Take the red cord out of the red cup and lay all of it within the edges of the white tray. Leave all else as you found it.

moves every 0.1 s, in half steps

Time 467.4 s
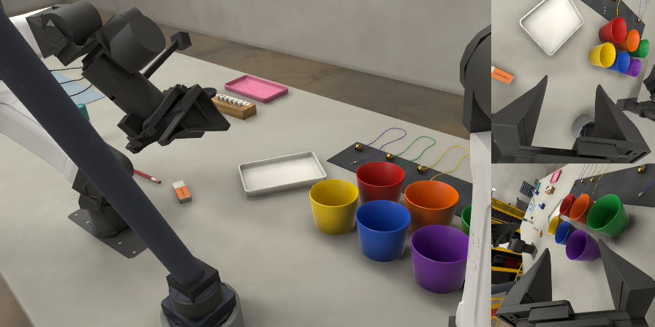C530 R557600365462536585577564507075 L476588421558582501559459430075

L500500500500500500492
L513500500497492501500
L536502499489480504489
L564504499482464505500
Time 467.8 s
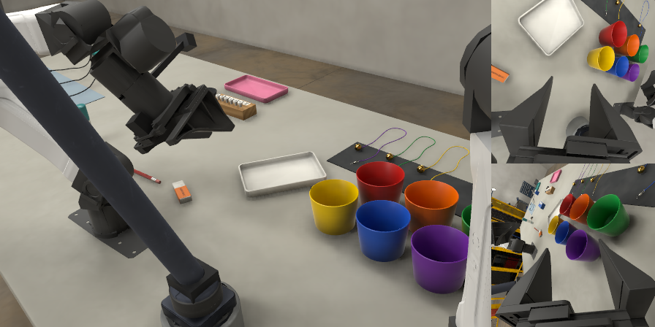C530 R557600365462536585577564508075 L480589421556583503565458437060

L588506497475450506492
L599508495472442509500
L600508498470438508492
L598512499469436510500
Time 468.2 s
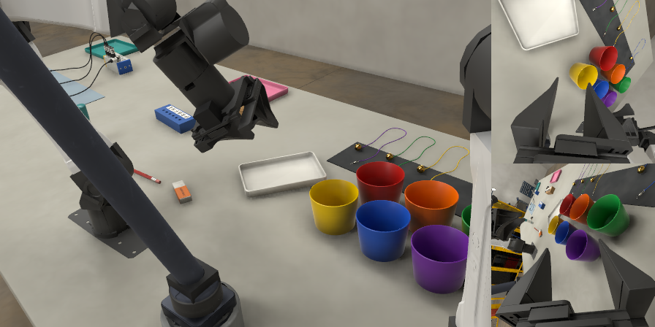C530 R557600365462536585577564507075 L498590420550587507585453474044

L591514498471438511492
L585514498471438511500
L580514498468438512492
L574518497468438512500
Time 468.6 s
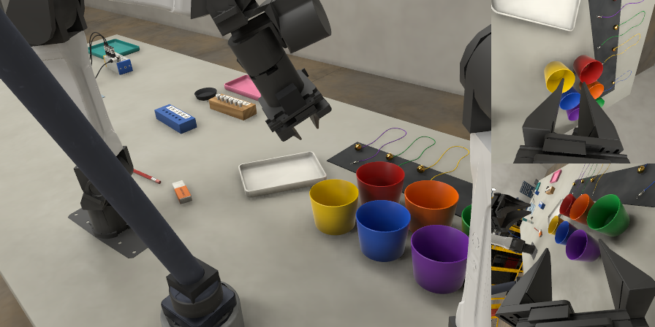C530 R557600365462536585577564507075 L514592420541591507589459519028

L570520497468438512492
L563522496470438512500
L561522497470438512500
L554524497470438512500
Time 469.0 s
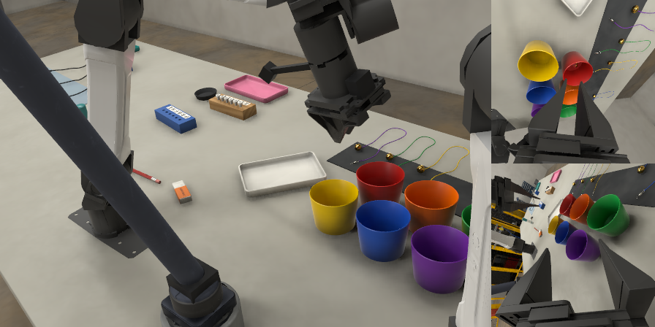C530 R557600365462536585577564507075 L526595419532595503575473560020

L552528498468438512500
L545530499471440511500
L538530500473444510500
L528526497478454510500
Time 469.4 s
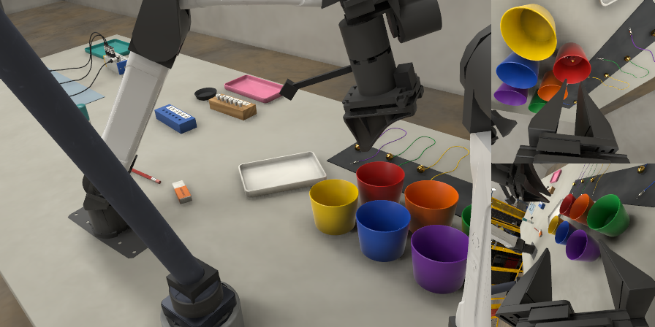C530 R557600365462536585577564507075 L535600419526596496547491588020

L521520499483466508500
L513514500489478506500
hold
hold
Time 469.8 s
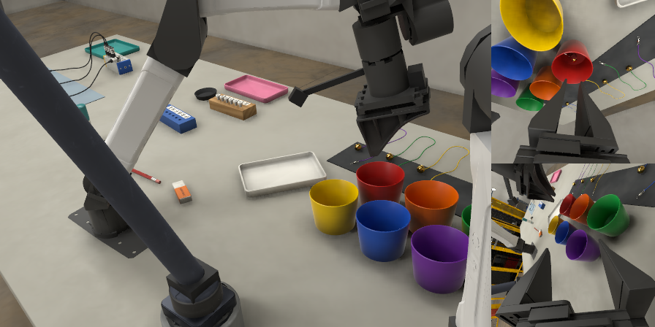C530 R557600365462536585577564507075 L537602418525597493536497593020

hold
L503524499498504499500
L507546499497510496500
L504566500499510497500
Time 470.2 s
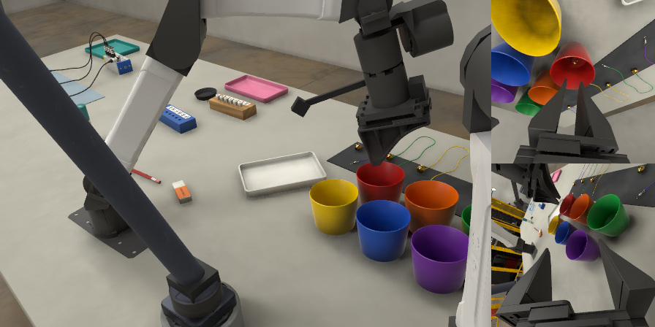C530 R557600365462536585577564507075 L538608418525596492540498592020

L504570502499506497500
L501562503
L502550501499502497500
L502536501
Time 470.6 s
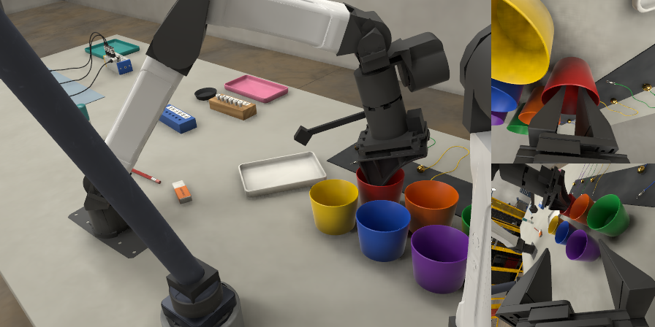C530 R557600365462536585577564507075 L538620418526596491541498591020

L501524503
L499520502
L497516501
hold
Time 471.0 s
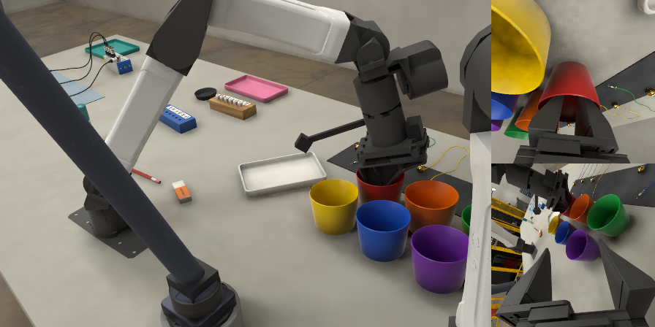C530 R557600365462536585577564507075 L538623418526596491541497591019

hold
hold
L498506499499500502480
hold
hold
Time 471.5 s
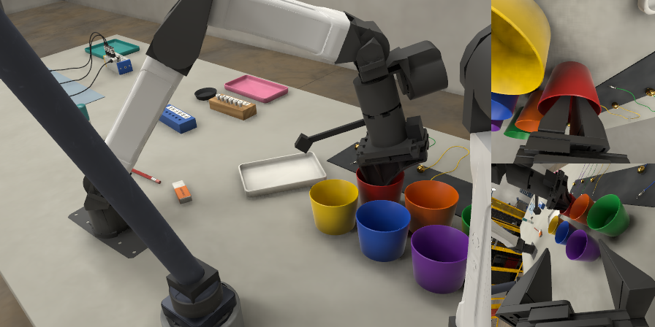C530 R557600365462536585577564507075 L538623418526596491541497591001

L499506502
L499500502
L500486500
L500462500500500500500
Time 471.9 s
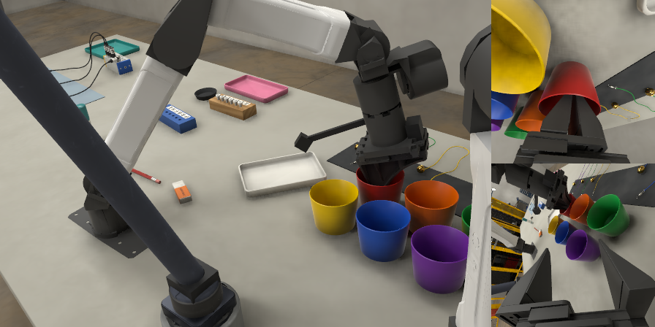C530 R557600365462536585577564507075 L538622418526596491541497591001

L500436500501502498500
L500412504503502493500
L500392504504502486500
L501380503507504481500
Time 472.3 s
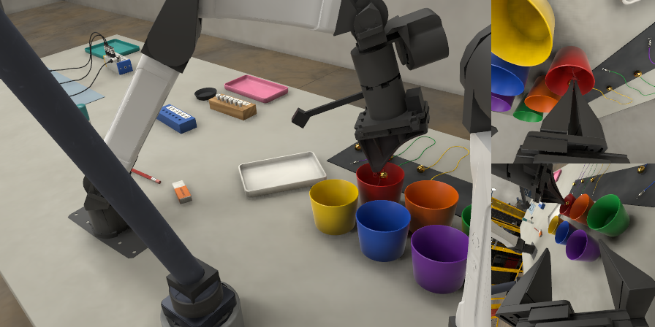C530 R557600365462536585577564507075 L538608419529596492542495591001

L502376501509506480500
L501380498511506481500
L499384497511506481500
L496396498508504482500
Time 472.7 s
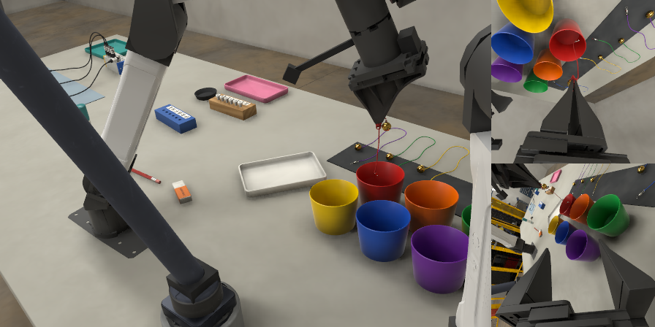C530 R557600365462536585577564507075 L538587419540592497544484588001

L496416500507504485500
L497442501505502489500
L497466501
hold
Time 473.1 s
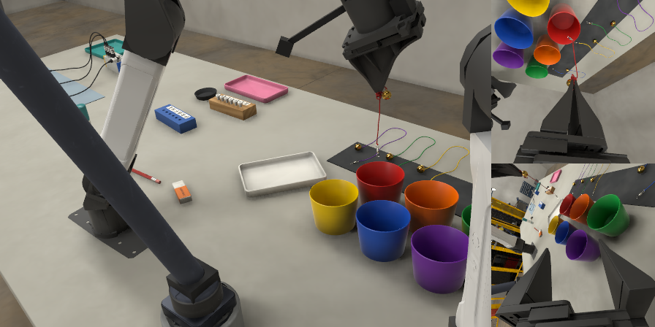C530 R557600365462536585577564507075 L538576419546589499544478587001

hold
hold
hold
hold
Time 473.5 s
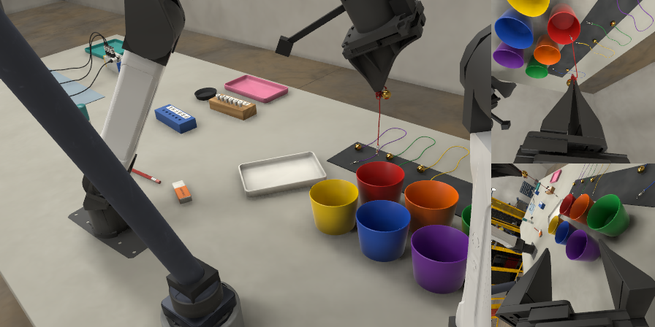C530 R557600365462536585577564507075 L538576419546589499544478587001

hold
hold
hold
hold
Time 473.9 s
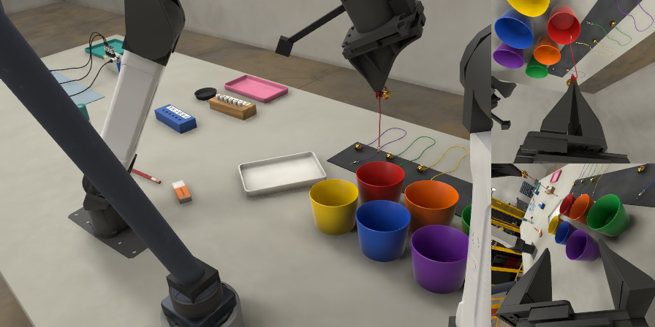C530 R557600365462536585577564507075 L538576419546589499544478587001

hold
hold
hold
hold
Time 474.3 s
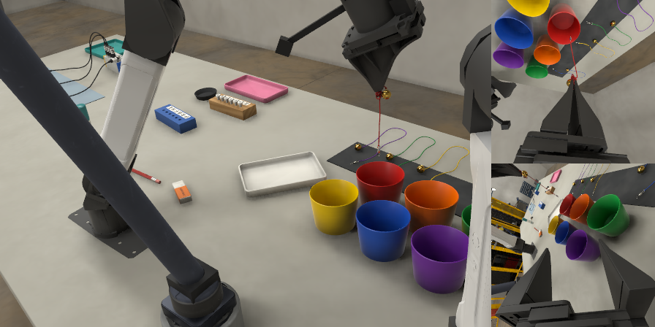C530 R557600365462536585577564507075 L538576419546589499544478587001

hold
hold
hold
hold
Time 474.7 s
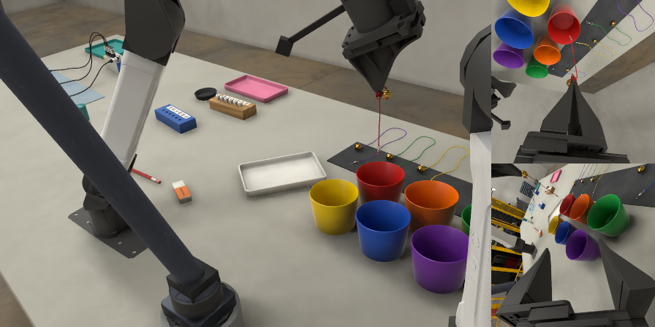C530 R557600365462536585577564507075 L538576419546589499544478587001

hold
hold
hold
hold
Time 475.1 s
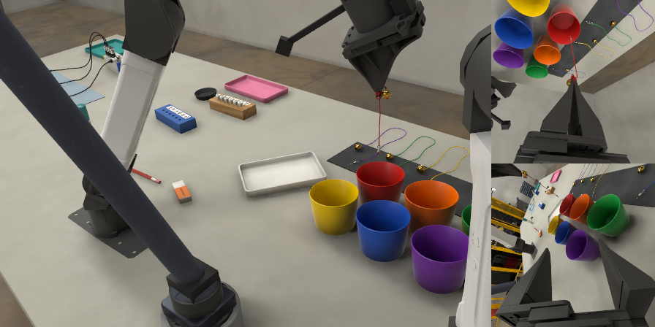C530 R557600365462536585577564507075 L538576419546589499544478587001

hold
hold
hold
hold
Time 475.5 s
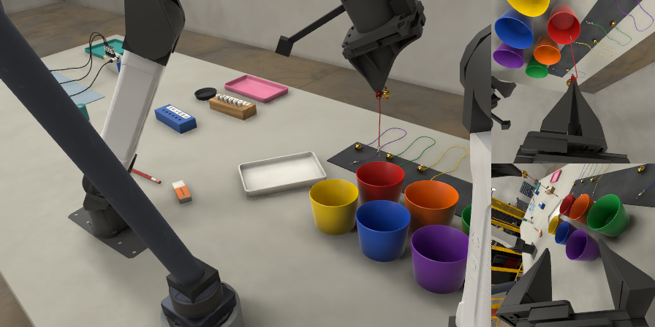C530 R557600365462536585577564507075 L538576419546589499544478587001

hold
hold
hold
hold
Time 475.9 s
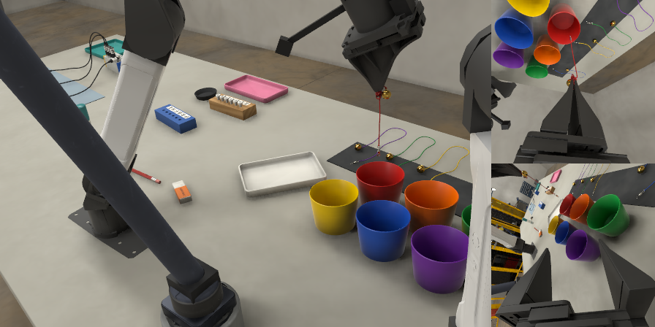C530 R557600365462536585577564507075 L538576419546589499544478587001

hold
hold
hold
hold
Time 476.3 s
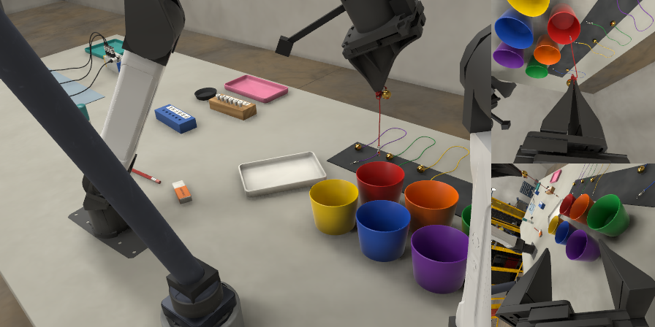C530 R557600365462536585577564507075 L538576419546589499544478587001

L493490506508504493500
L486490511516506490500
L473492520519508487500
L463494531522508486500
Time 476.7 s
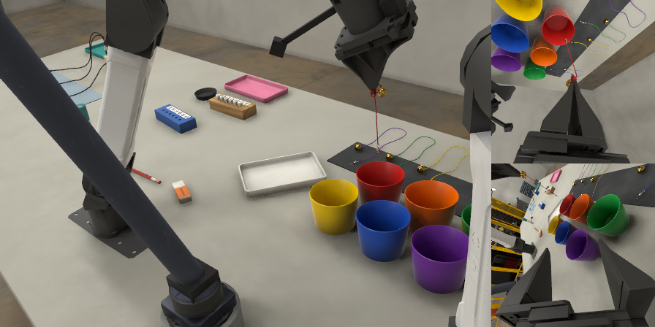C530 R557600365462536585577564507075 L536575421551586504545470584001

L446496545525508485500
L434500556525510485500
L420510567525508485500
L415524573526508486500
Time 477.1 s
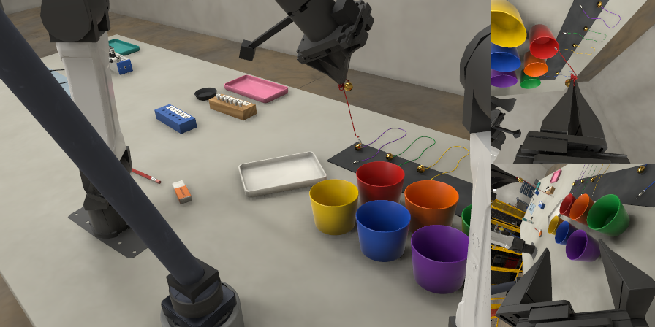C530 R557600365462536585577564507075 L524575431559579514545453576001

L420540568526508486500
L428552559524508487500
L441562550521508488500
L453568540520506490500
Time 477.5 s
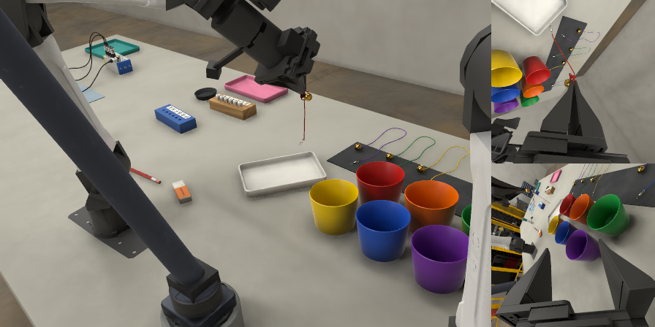C530 R557600365462536585577564507075 L511584442567571522544438565001

L468570527512504492500
L478570514506502496500
L481574507
L477582502
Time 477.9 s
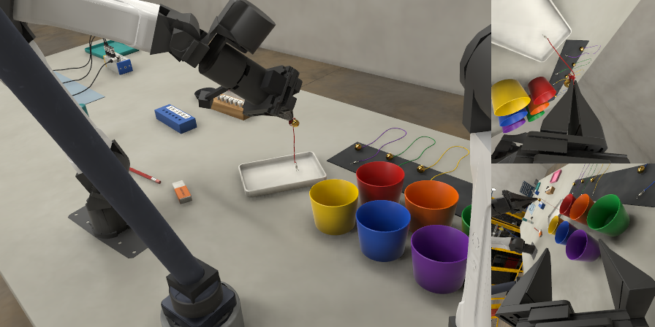C530 R557600365462536585577564507075 L506598445570567525543433561001

L462586500
L450586499
L451576497
L460566497
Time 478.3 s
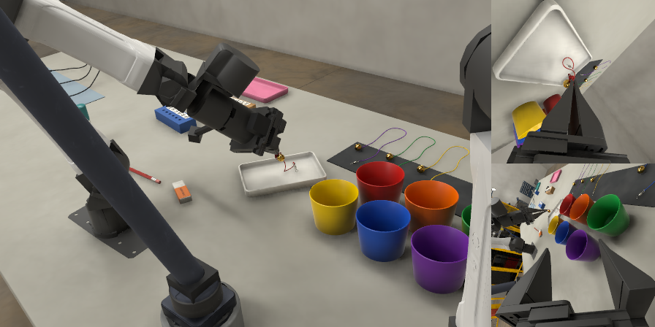C530 R557600365462536585577564507075 L497614445569568525543433561001

L472550498
L482538500
L491520500
hold
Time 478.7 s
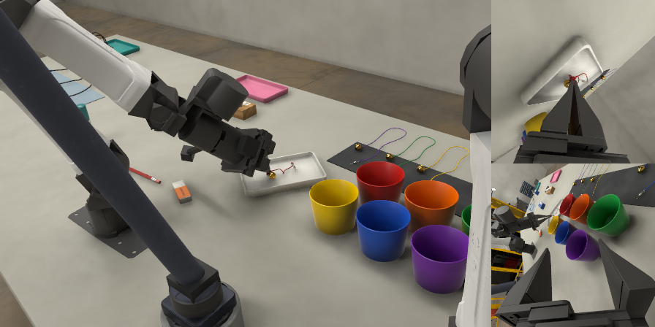C530 R557600365462536585577564507075 L493622445570567525543433561001

hold
hold
hold
hold
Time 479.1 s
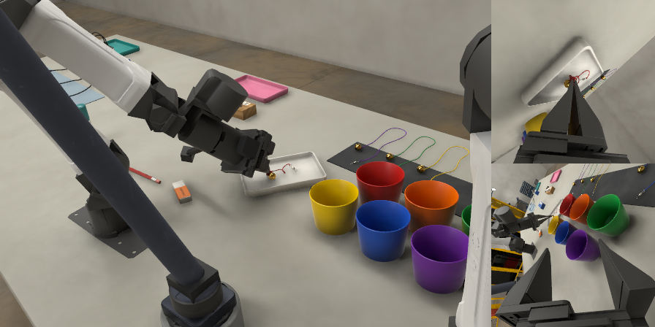C530 R557600365462536585577564507075 L493622445570567525543433561001

hold
hold
hold
L500502500500502500513
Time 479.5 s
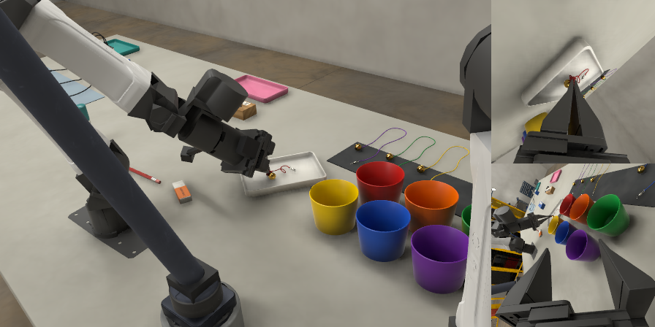C530 R557600365462536585577564507075 L493622445570567525543433561001

hold
L498504499
hold
L496506498499500502505
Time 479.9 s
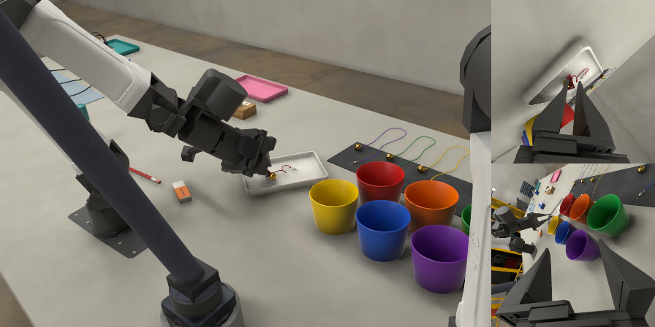C530 R557600365462536585577564507075 L494622445570566525542432560014

L495496497
L492486498499500502510
L486462496
L481434493501500498527
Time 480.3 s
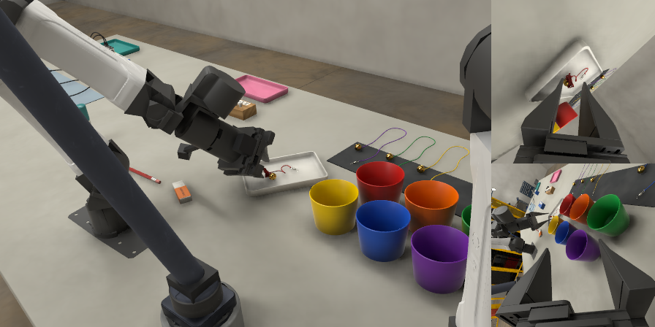C530 R557600365462536585577564507075 L492619444569568525544433561029

L472410489501500498500
L465400486501500498524
L464410488
L467426491
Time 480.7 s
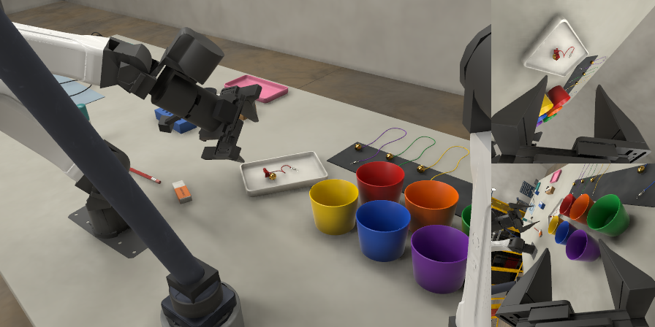C530 R557600365462536585577564508075 L486602442571566525542432560075

L478454496
hold
L496492498
hold
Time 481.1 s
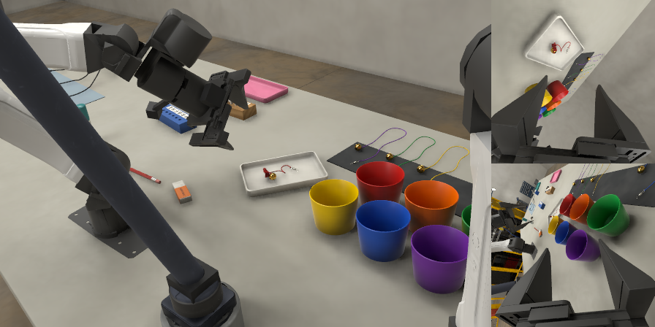C530 R557600365462536585577564507075 L484597441570567525543433560075

hold
hold
hold
hold
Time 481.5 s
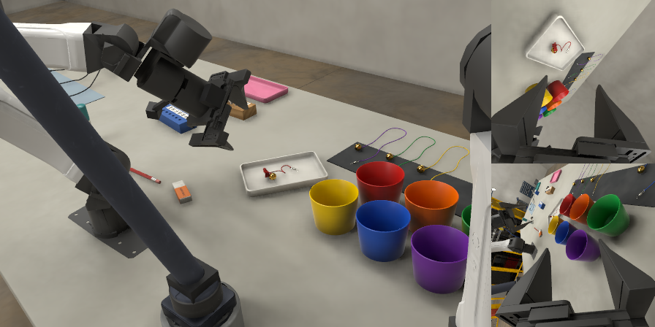C530 R557600365462536585577564507075 L484597441570567525543433560075

hold
hold
hold
hold
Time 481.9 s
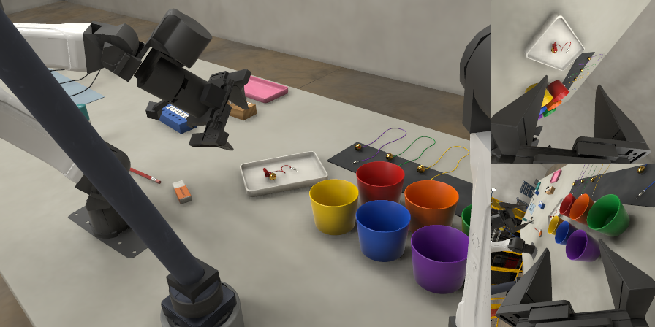C530 R557600365462536585577564507075 L484597441570567525543433560075

done
